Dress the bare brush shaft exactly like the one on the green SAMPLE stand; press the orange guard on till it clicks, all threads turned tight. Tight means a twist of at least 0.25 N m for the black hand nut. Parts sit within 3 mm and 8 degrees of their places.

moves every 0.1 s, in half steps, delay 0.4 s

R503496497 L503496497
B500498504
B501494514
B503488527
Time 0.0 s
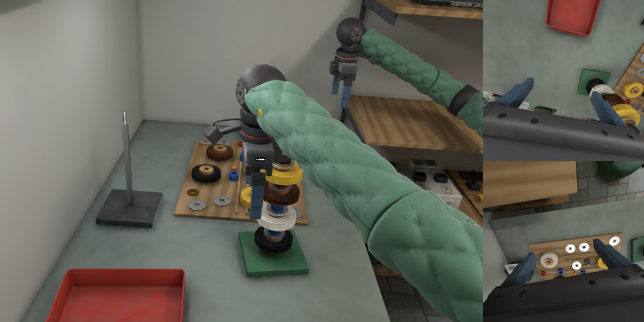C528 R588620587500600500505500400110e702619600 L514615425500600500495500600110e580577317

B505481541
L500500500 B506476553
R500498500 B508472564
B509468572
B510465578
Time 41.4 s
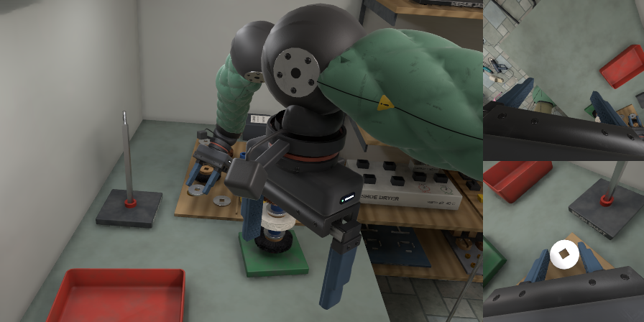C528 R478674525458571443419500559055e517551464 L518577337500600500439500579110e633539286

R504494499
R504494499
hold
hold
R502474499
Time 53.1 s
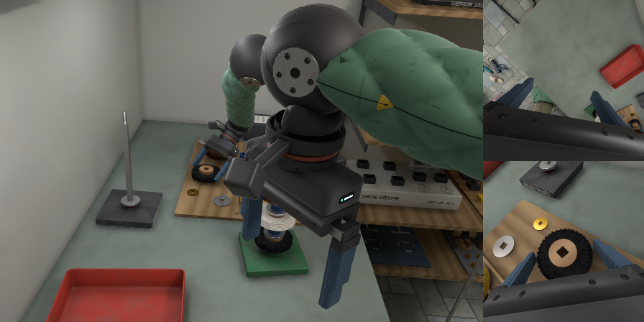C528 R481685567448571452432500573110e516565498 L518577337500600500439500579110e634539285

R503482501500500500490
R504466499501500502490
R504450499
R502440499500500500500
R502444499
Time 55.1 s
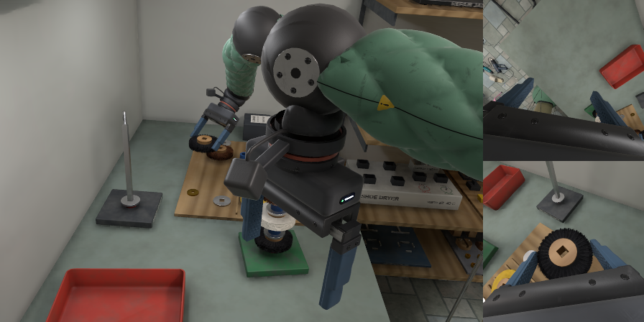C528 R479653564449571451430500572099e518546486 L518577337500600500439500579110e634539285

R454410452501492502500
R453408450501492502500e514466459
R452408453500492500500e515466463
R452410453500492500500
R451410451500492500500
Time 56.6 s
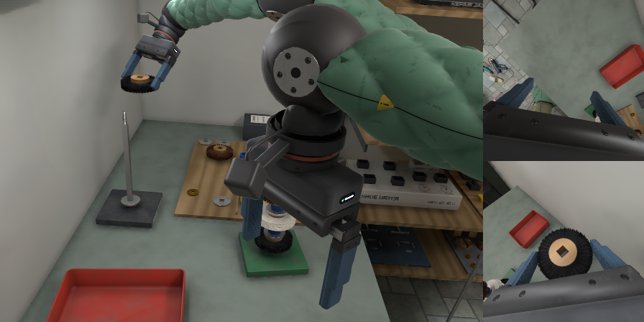C528 R437595525459571442418500558099e527521456 L518577337500600500439500579110e633539286

R504522499e488532502
R504508501e491524503
hold
R504496499
hold
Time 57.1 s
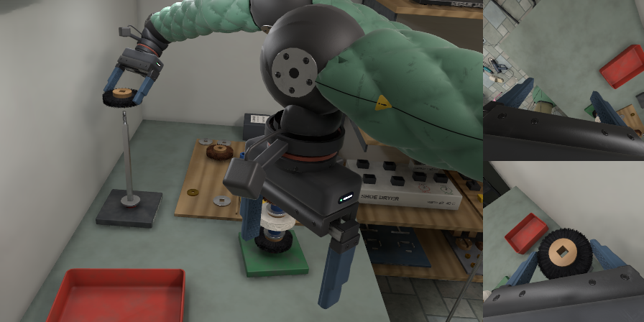C528 R429604517460571441417500556099e525527454 L518577337500600500439500579110e634539285

hold
hold
hold
R504494501
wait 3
R504504501
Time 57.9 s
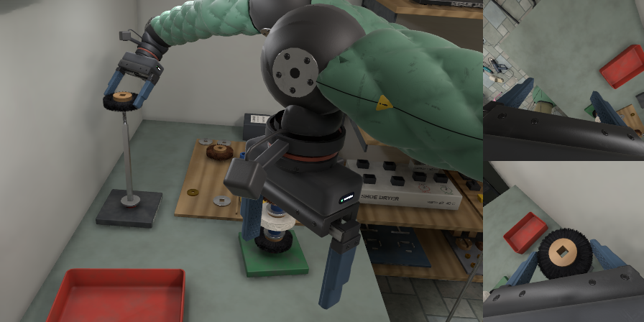C528 R429605517460571441417500556099e525527454 L518577337500600500439500579110e634539285

R504514501
R504522501
R504524499
R504530501
R504534501
R504534501
R504532499e488532508
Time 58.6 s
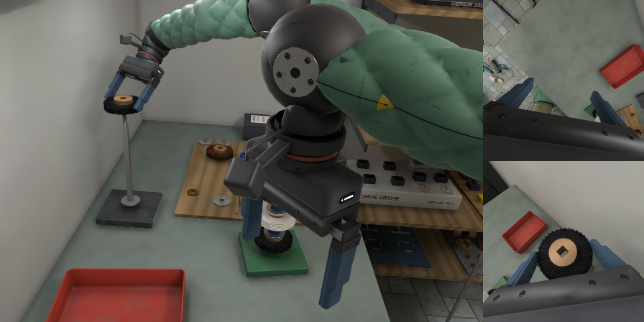C528 R429609517460571441417500556099e524530454 L518577337500600500439500579110e634539286

R504534501e488534508
R504540501e486540509
R504558499e484548510
R504574499
R502588499
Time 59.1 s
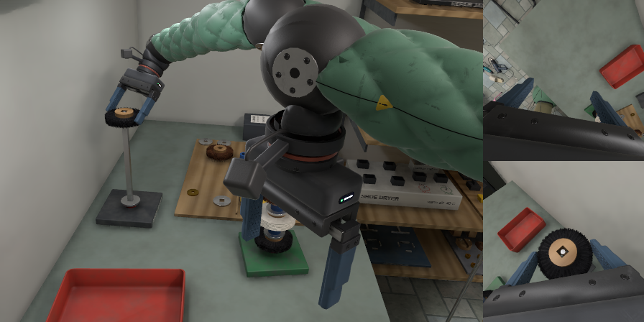C528 R429618517460571441417500556099e522534455 L518577337500600500439500579110e634539285

R502596499
R504598499
R504598501e483578519
R504596499e486572522
R504594501
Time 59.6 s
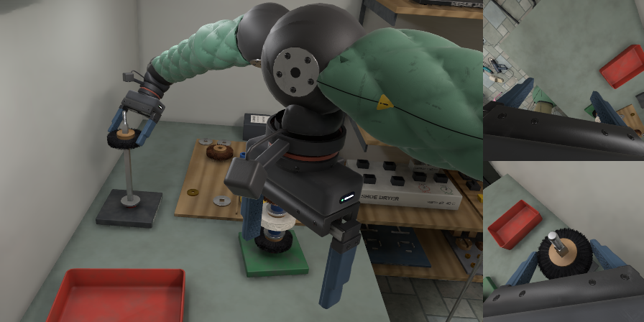C528 R429635517460571441417500556099e520543456 L518577337500600500439500579110e634539285

R504584499
R504574499
R504558499
R504548499
R504532499
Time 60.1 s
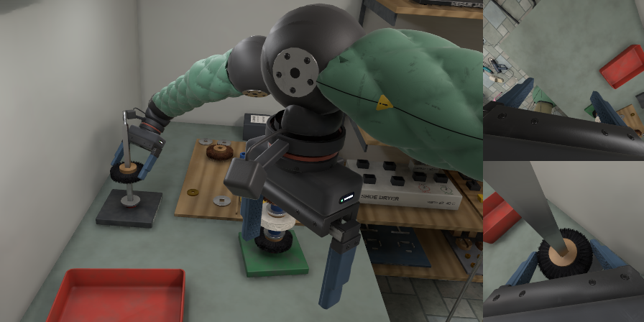C528 R429661517460571441417500556099e516559460 L518577337500600500439500579110e634539285

R504518499
R504508499
hold
hold
hold
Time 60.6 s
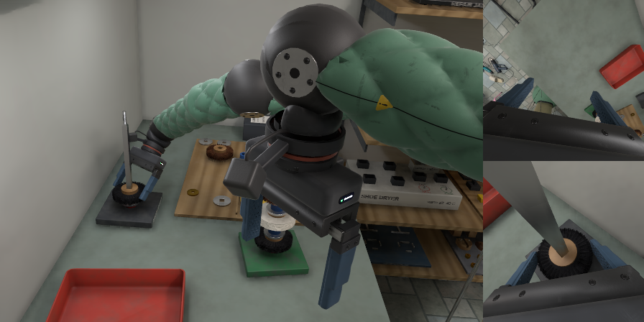C528 R429677517460571441417500556099e515570462 L518577337500600500439500579110e634539285

R502496499500500500500
hold
hold
hold
R504494499
hold
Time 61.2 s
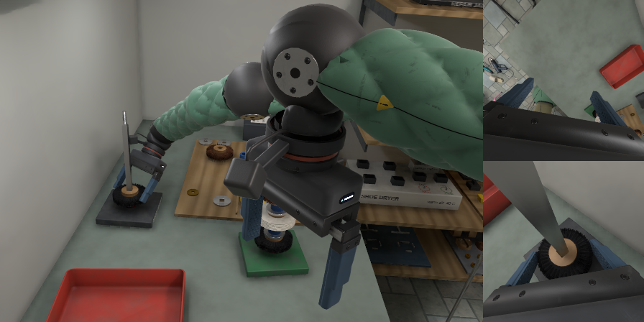C528 R429678518460570441417500556099e515571463 L518577337500600500439500579110e634539285

hold
hold
R502496499500500500511
hold
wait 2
R505492502
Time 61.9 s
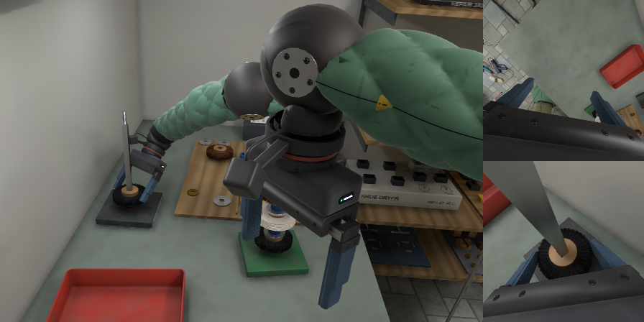C528 R429678517460570441417500557099e515571463 L518577337500600500439500579110e634539285

R513480514
R522462528
R535444545
R542436560500502500460
R546440577500514500460e500476530
R546452590500526500460e501472534
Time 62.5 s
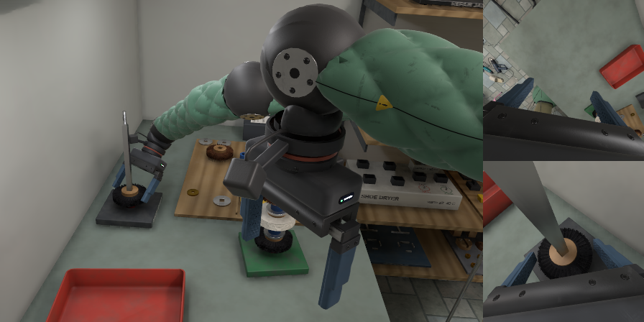C528 R430676519460570441418500557110e515569463 L518577337500600500439500579110e634539285

R546466603500534500466
R543480601500536500500
R540490598500538500500
R534494594502538499500
R533496590500538500500
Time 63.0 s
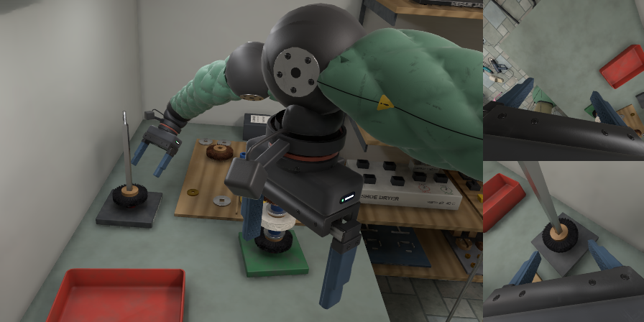C528 R440663538453570447425500566071e515559470 L518577337500600500439500579110e634538285

R534496586500538500500e501500534
R534496586500540500500
R533496584500540500500
R532496582502538499500
R530496581502538499500
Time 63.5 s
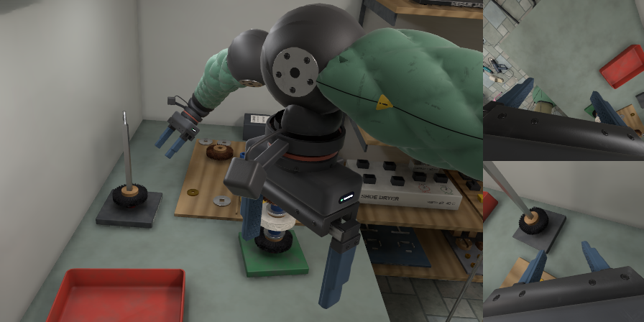C528 R448662560440571463448500585068e515557477 L518577337500600500439500579110e634539285

R530496581500540500500
R532496580501540502500
R532496580503538501500
R533496584502538499500
R534496586500540500500
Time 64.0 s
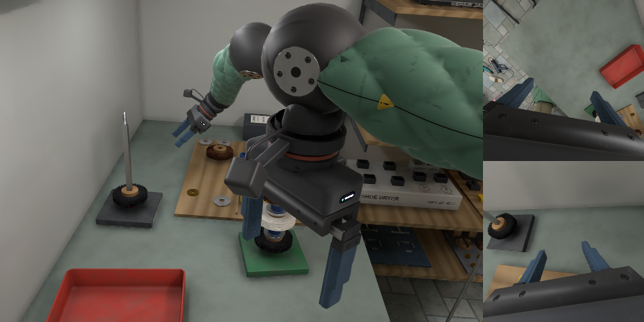C528 R456662581431571486480500598068e516556484 L518577337500600500439500579110e634539285

R534496586500538500500
R535496589500540500500
R539498595500540500500
R538500593502538499500
R539506595502536499500
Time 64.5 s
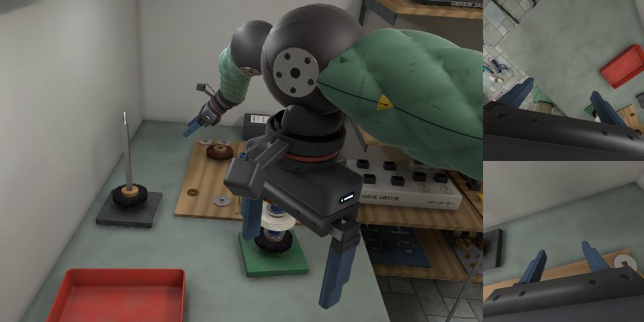C528 R463662603430571510514500599068e517556491 L518577337500600500439500579110e634539285

R533518584500530500500
R527532567501524502500
R519538544503518501500
R515538525502512499500
R508532510
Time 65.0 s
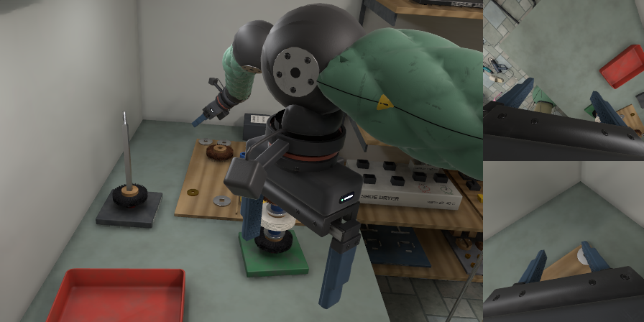C528 R473663629438571534549500587068e518559504 L518577337500600500439500579110e634539285

R505522502500502500500
R504510501
hold
hold
hold
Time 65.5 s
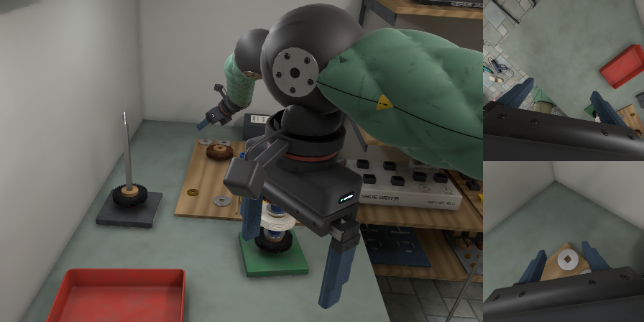C528 R476673638443571542558500581068e519565510 L518577337500600500439500579110e634539285

hold
R501496497
R499496496
hold
hold
hold
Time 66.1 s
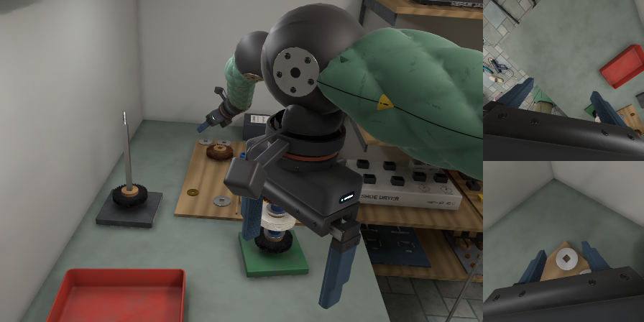C528 R476674638443571542559500581068e519566510 L518577337500600500439500579110e634539285

R502516499
R502534499
R502542499
R503538501
R504532501
R506524500
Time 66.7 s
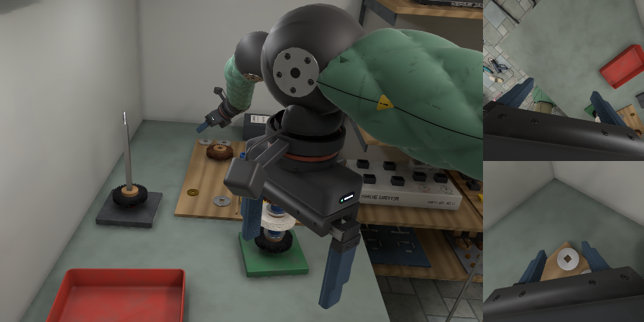C528 R476677637443571542559500581068e519568511 L518577337500600500439500579110e634539285

R504514499
R501510497
R501504497
hold
hold
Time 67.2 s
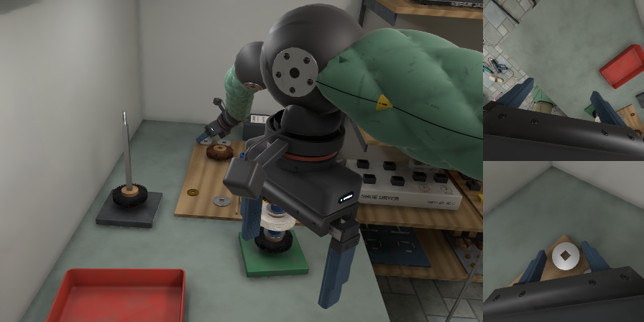C528 R476686638443571542559499581068e519573513 L518577337500600500439500579110e634539285

R504496501500500500460
R504496501500500500460
R504496499500500500460
R502496499
R502496499498500501490
R502496499498500501490
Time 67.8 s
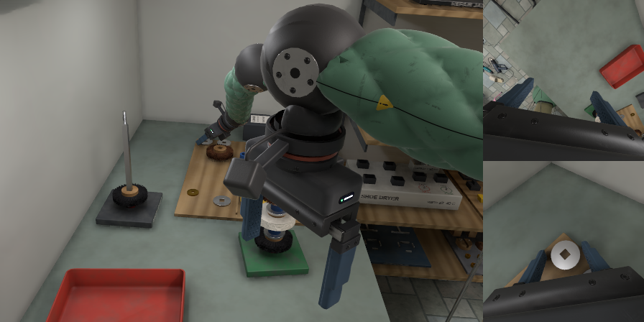C528 R476688637443571542559499581068e519574513 L518577337500600500439500579110e634539285

R502488499500500500490
R502474499
R504458499
R504444499
R502440499
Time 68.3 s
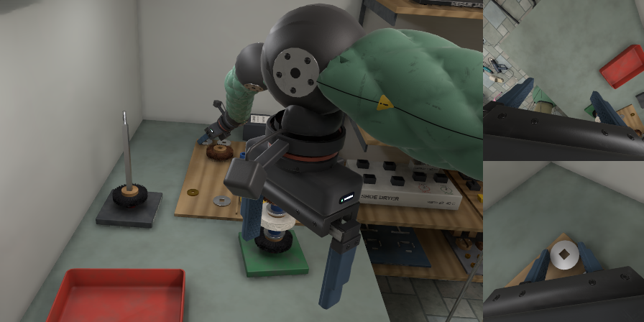C528 R476687637443571541559500581055e519573514 L518577337500600500439500579110e634539285

R504450501
R504466501
R503482501
hold
R502496499
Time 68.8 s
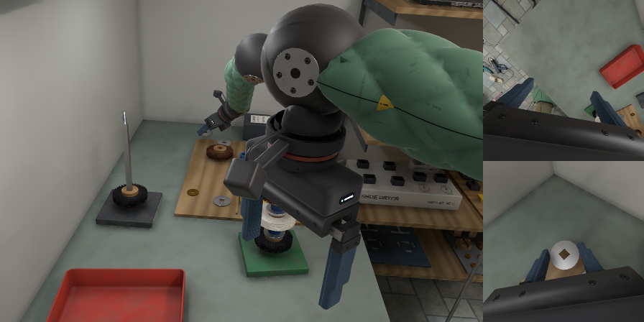C528 R476676637443571542559500581055e519566511 L518577337500600500439500579110e634539285

hold
R503482497
R502462495501496502500
R497436484500490500500
R492418471500484500500
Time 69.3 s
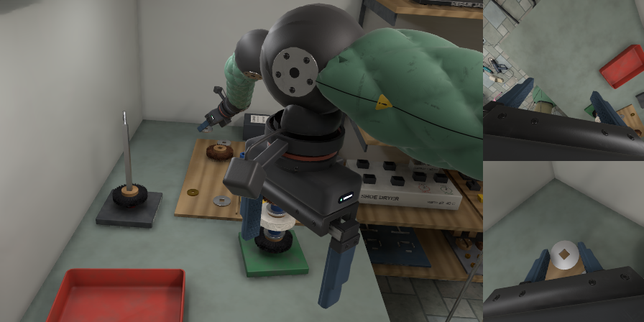C528 R476674638443571542559500581055e519564510 L518577338500600500439500579110e634539285

R481410451500478500500
R475412433500472500500
R468418418500468500500
R467428410498466501500
R463434405498462501500
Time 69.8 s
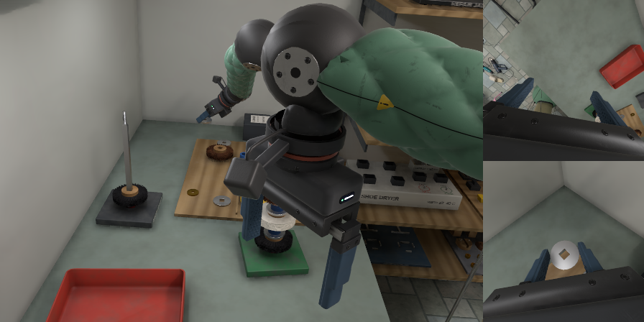C528 R473659632439571535550500587055e519555504 L518577337500600500439500579110e634539285

R465436404500462500500
R465436404500460500500
R466438406498460501500
R466440408498460501500
R467440410501460502500
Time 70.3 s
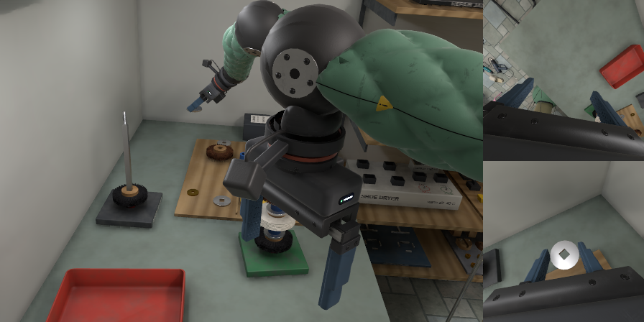C528 R465643611432571518525500597055e519546493 L518577337500600500439500579110e634539285

R469440409500460500500
R467440410498460501500
R468442414498460501500
R467440410500460500500
R469440409500462500500
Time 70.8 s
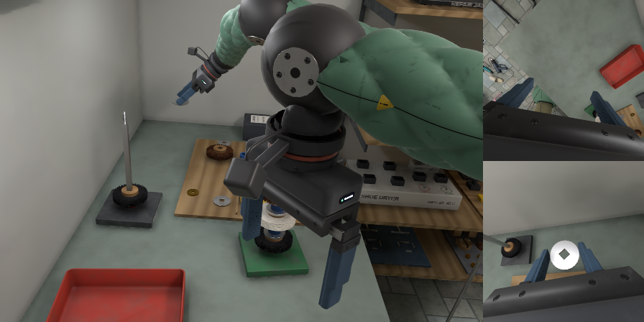C528 R455626585430571491486499599055e520535478 L518577337500600500439500579110e634539285

R468438407498460501500
R467438405498460501500e507484472
R467438405500462500500
R466440402500464500500
R465446398500466500500
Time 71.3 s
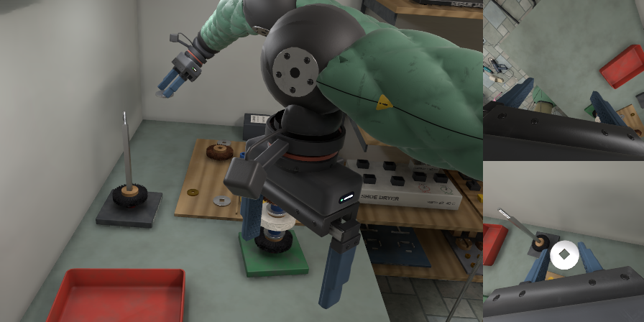C528 R447613564436571470457500590055e522530471 L518577337500600500439500579110e634539285

R465458398498468501500
R463470399498470501500e500508470
R466488408498476501500e497514473
R471506417501482502500e494524470
R482524441501488502500e490534478
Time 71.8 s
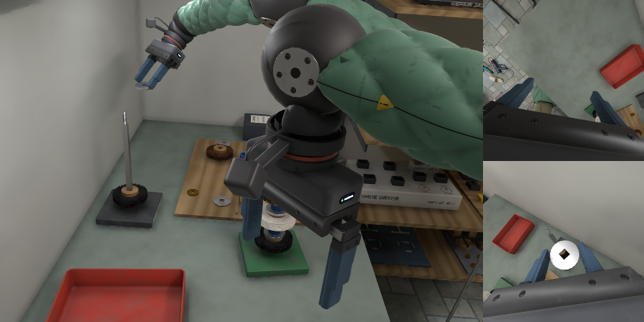C528 R436599536451571450428500570055e526524460 L518577337500600500439500579110e634539285

R489534462e487538487
R496536482
R502528495
R504516499
hold
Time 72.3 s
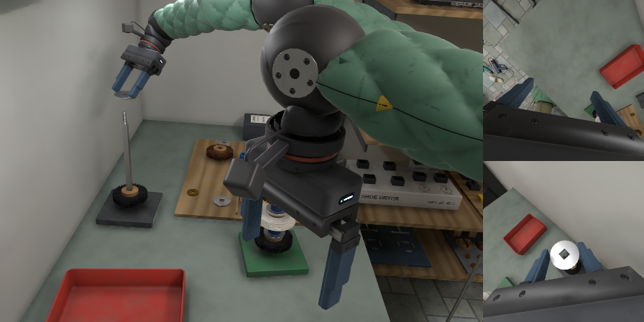C528 R429601519458571443419500559055e526525453 L518577337500600500439500579110e633539286

R504498499
hold
hold
hold
hold
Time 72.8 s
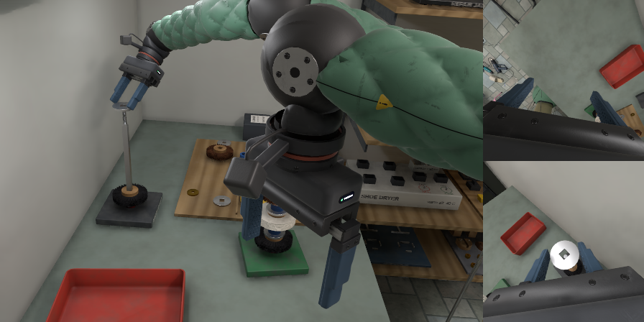C528 R429607517458571443419500559055e525529452 L518577337500600500439500579110e634538285

R505496502
hold
hold
hold
R504504499
R504514499
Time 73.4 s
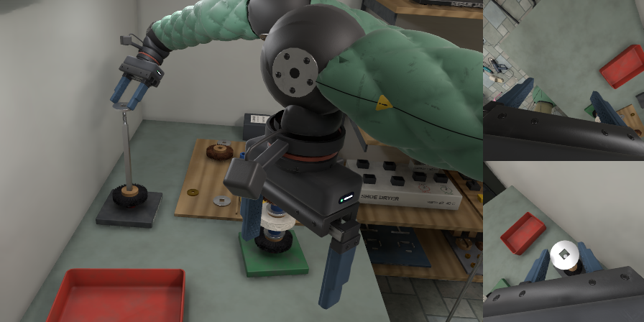C528 R429608518458571443419500559055e525529452 L518577337500600500439500579110e634539285

R504522501
R503524501
R503530501
R504534499
R504536499
R504532499e489532510
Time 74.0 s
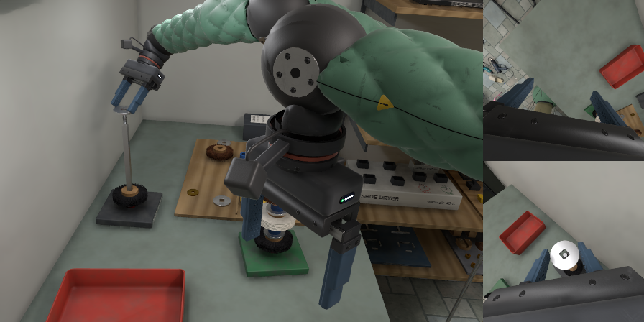C528 R429612518458571443419500559055e524532453 L518577337500600500439500579110e634539286

R504536501e487534513
R504544501e487540511
R504562499e482554510
R502578499e480566511
R502592499e480572515
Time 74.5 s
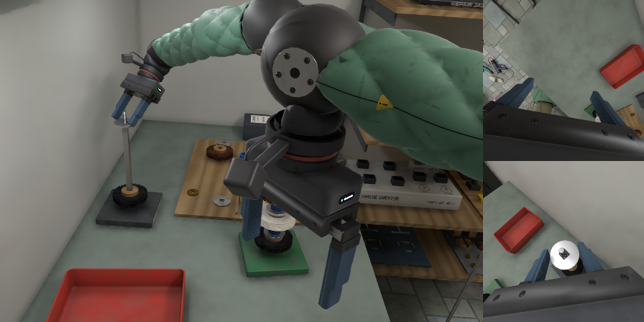C528 R429620517458571443419500559055e522536453 L518577337500600500439500579110e634539285

R504598499e481576517
R504600499e482578517
R504598499e483580519
R504588499e486576520
R504574499e489566518
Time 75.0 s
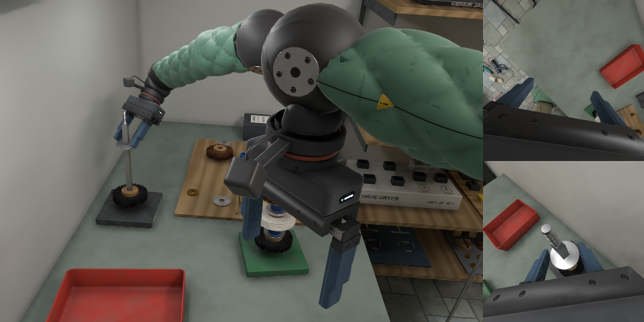C528 R429641518459571443419500558055e518548456 L518577337500600500439500579110e633539286

R504560499e492562513
R504544499e494550513
R504534499
R502520499
hold
